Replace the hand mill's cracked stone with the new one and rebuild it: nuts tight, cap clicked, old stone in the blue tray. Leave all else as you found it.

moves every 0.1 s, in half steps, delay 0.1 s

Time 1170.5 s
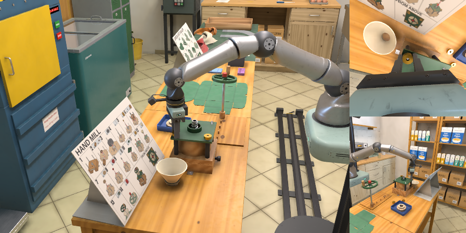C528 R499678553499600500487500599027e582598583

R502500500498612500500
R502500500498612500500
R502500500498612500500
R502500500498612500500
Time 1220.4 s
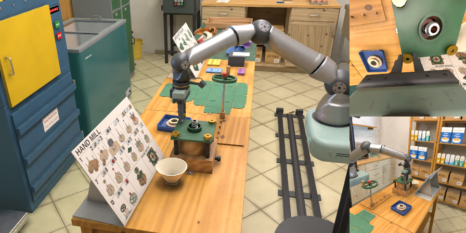C528 R506674583501600499475499403027e587596618

R500514502
R498512500
R500508500
hold
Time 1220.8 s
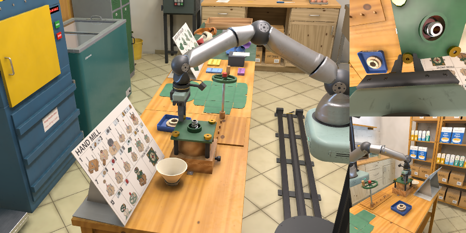C528 R506676583500600498475499403027e586597619

hold
R500502500500548498500e501498494
R500502500500596498500
R500502500500612498500
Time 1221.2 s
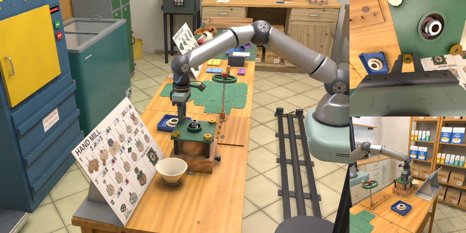C528 R506677583501600499461499408027e586596618

R500502500502614498500
R500502500502614498500
R500502500500614498500e502488478
R500502500500614498500
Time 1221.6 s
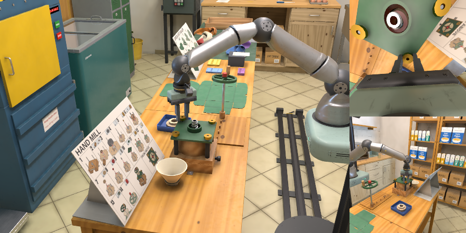C528 R506677583500600499405499470027e588592613

R500502500500614498500
R500502500500614496500
R498502500500614496500
R498502500500614498500
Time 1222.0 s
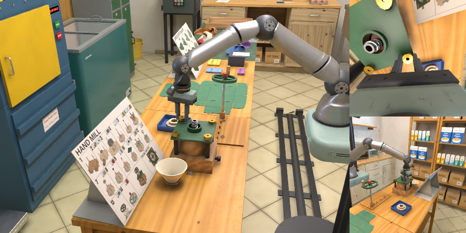C528 R506677583499600499416500554027e589589607

R498502500500614498500
R498502500500614498500e499496476
R498502502500614498500
R498502502500614498500
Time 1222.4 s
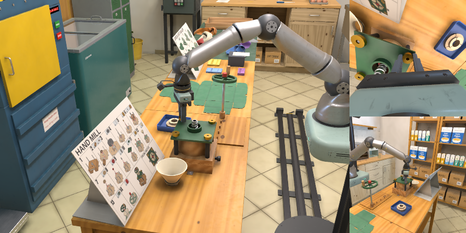C528 R506677583499600500488500599027e589587600

R498502502500614498500
R498502502500614498500
R498502502500614498500
R498502502502614498500
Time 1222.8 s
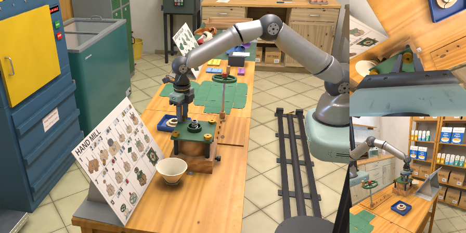C528 R506677583500600500568500573027e590586594

R500502502502614498500
R500502502502614498500
R500502502500614498500
R500502502500614498500e498506480
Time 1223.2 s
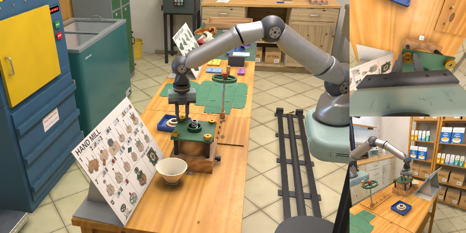C528 R506677583500600500600500494027e590585587

R500502502500614496500
R500502502500614496500
R500502502500606498500
R500500502500566498500
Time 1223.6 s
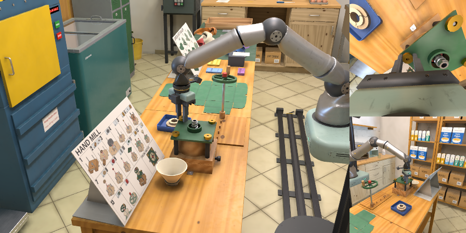C528 R506677583500600499560499420027e590586582

hold
hold
hold
R500502502500500498515
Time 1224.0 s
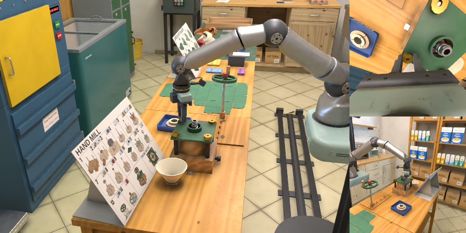C528 R506677583500600499534499406027e590587580

hold
hold
hold
R502498498500472500500
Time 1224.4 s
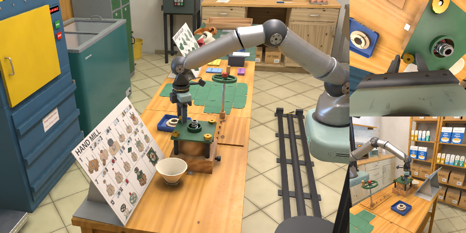C528 R506677584501600499533499406042e590587580

R502500500500424500500
R500500500500392500500
R498500500498384500500
R500500500498384500500
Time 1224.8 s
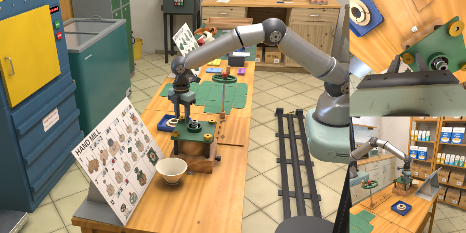C528 R506677583501600500581499442042e590587583

R502500500500384502500
R500500500500382502500
R498500500498382500500
R500500500498384500500
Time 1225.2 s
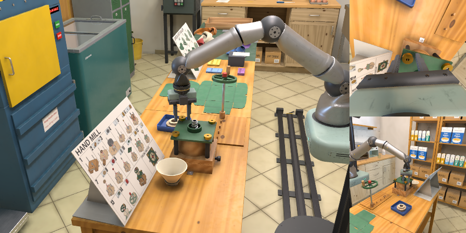C528 R506677583500600500596500527042e590586589

R500500500500384500500e498502536
R500500500500382500500
R500502500498382500500
R500500500498384502500
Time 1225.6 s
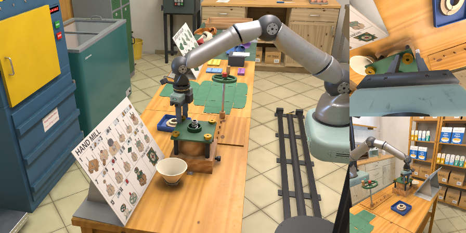C528 R506677583501600500539500592042e589586596

R500498500500384502500
R500500500500382500500
R500500498500382500500
R500500500500384500500
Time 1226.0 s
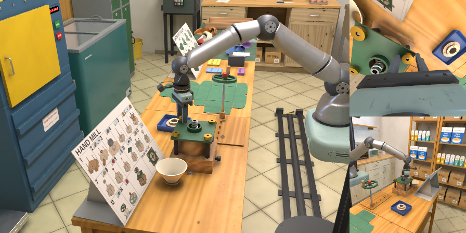C528 R506677583500600500452500588042e589588603

R500500500500384500500
R500502500498384502500
R500500500498384502500
R500500500500396500500e495518530
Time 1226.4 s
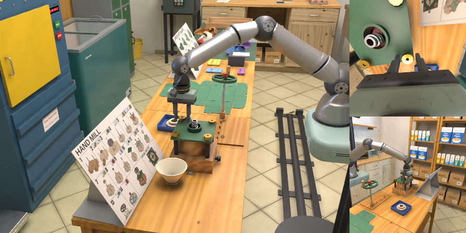C528 R506677583500600499402500518042e588590609

R500500500500420500500
R500500500500450500460
R500500500500480500460
R500500500500496500473
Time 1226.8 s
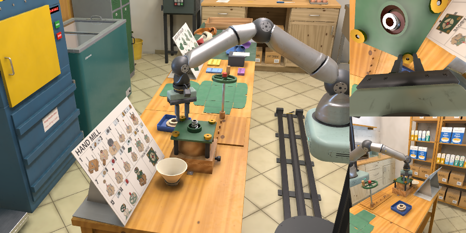C528 R506677583501600499406500466027e587593613

hold
R500500500500526500500
R500500500500572500500
R500500500500602500500
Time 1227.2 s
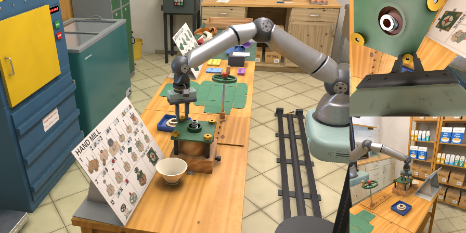C528 R506677583500600499402500481027e587593613

R500500500500610500500
R498500500502612498500
R498502500500612498500
R498500500500612500500
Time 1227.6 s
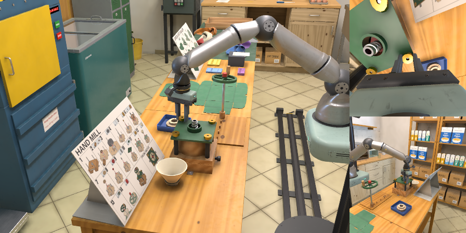C528 R506677583500600499420501561027e588589607

R498500500500612498500
R498500500500612498500
R498500500502612498500e503496474
R498500502502612498500
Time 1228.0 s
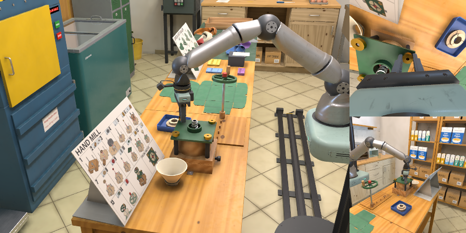C528 R506677583500600499494501600027e589587600

R498500502500610500500
R498500502502610500500
R498500502502612498500
R498500502502612498500
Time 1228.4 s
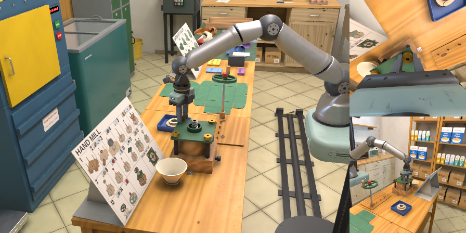C528 R506677583500600500571500570027e589586595

R498500502502612498500
R500502502502612498500
R500502502500612498500
R500502502500612498500
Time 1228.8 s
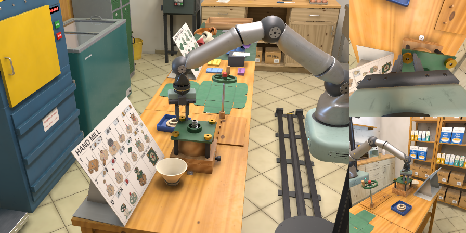C528 R506677583500600499600500492027e590586588

R500502502500612496500e498506480
R500502502500612496500
R500500502500612496500
R502500502500586498500
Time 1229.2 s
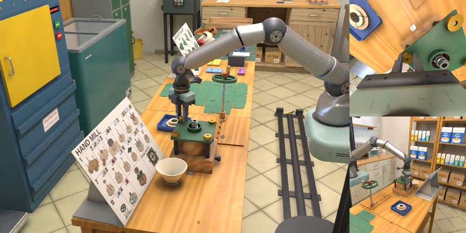C528 R506677583500600499559499419027e590586582

R502500502500540498500
hold
hold
R502500502500500498515
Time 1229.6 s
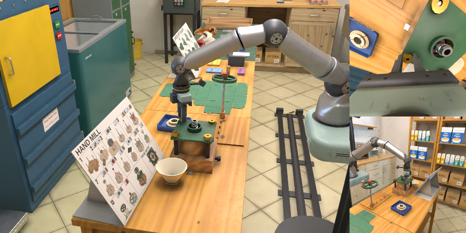C528 R506677583501600499534499406027e590587580

hold
hold
R500500498500498500500
R500500498500490500500
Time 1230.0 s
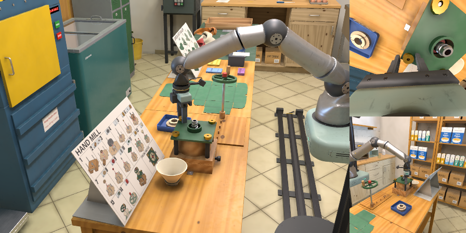C528 R506677584501600499534499406042e590587580

R500500500500450500500
R500500500500406500500
R500500500498386500500
R500500500498384500500
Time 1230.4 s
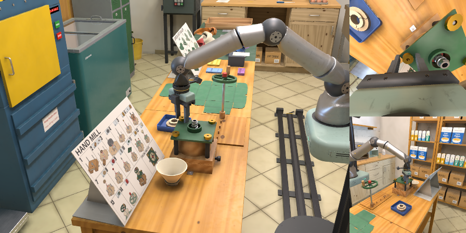C528 R506677583501600500574499433042e590587582

R500500502500384502500
R500500500500382502500
R500500500498382500500
R500502500498382500500
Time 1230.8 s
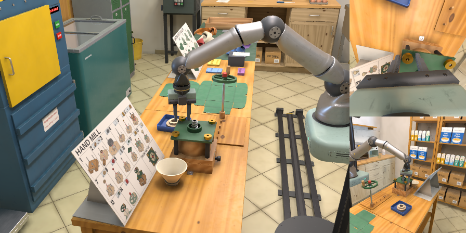C528 R506677583500600500599500516042e590586588

R500500500500384500500e498502536
R500500500500384500500
R498500500498382500500
R500500500498382502500
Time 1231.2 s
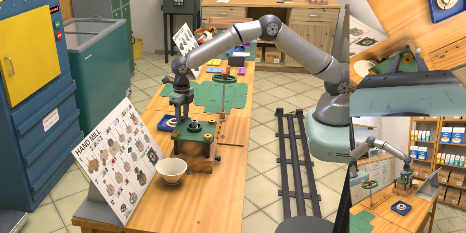C528 R506677583501600500549500587042e589586595

R500500500500384502500
R500500500500384500500
R500500498500382500500
R500500500500382500500
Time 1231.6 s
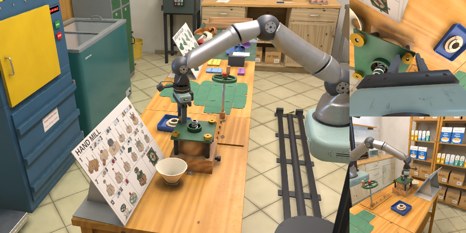C528 R506677583500600500462500593042e589587602

R500500500500384500500
R500502500498384500500
R500500500498382502500
R500500500500388502500e496518534
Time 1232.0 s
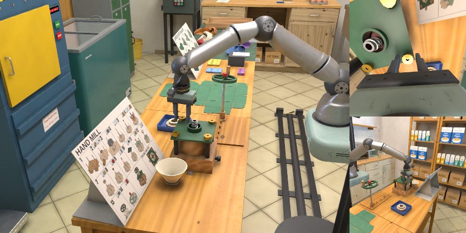C528 R506677583500600499404501528042e588590608

R500500500500408500500
R500500502500434500460
R500500500500466500460
R500500500500498500470
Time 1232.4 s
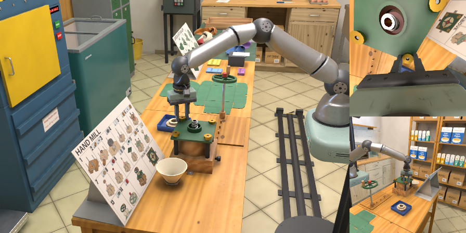C528 R506677583500600499406500467027e587593613

R500500500500546500500
R500500500500590500500
R500500500500610500500
R500500500500612500500
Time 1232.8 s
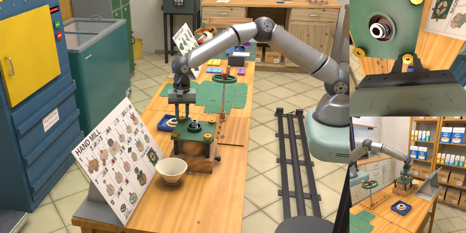C528 R506677583500600499401500511027e588592611

R498500500500612498500
R498500500500612498500
R498500500500612498500
R498500500500610498500
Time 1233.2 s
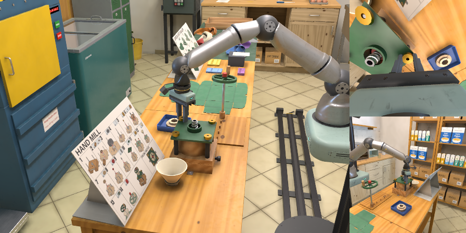C528 R506677583500600499444501583027e589588605

R498500500502612500500
R498500502502612500500
R498500502500612498500e500498478
R498500502502612498500
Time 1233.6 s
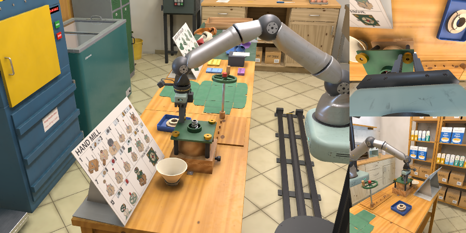C528 R506677583500600499525501597027e589586598

R498500502502612498500
R498500502502612498500
R498500502502610498500
R500500502502612498500
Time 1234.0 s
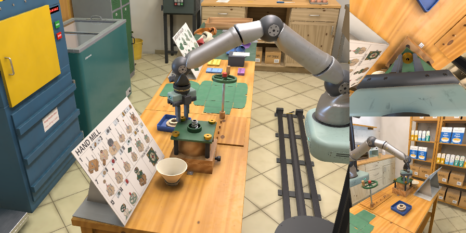C528 R506677583500600499590500544027e590586592

R500500502502612498500
R500500502502612498500
R500500502500612496500
R500500502500612496500
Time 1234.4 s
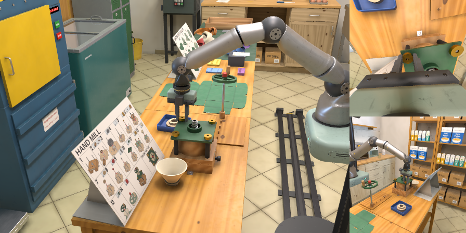C528 R506677583500600500592500461027e590586586

R500500502500612498500e498506480
R500500502500604498500
R502500502500564498500
hold
